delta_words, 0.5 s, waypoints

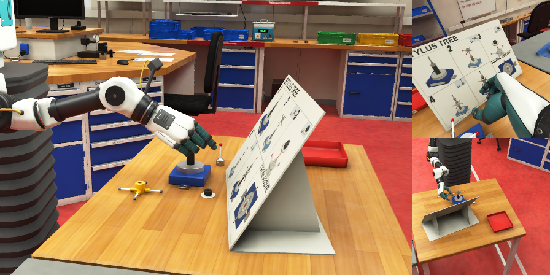R 1 312 1046, 60 64 48, 62 0 -78, 25, tips 15 19 124, 15 75 126, 6 44 74, -10 41 66, -21 39 60. Base. Camera 437, 0 28 96, 100 -2 0

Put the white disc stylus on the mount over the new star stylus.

R right 8 down 94 near 20 tipnear 1 cw 4 tipleft 2 open 1t500501500i500500500m500500500r500500500l500500500 B500500500
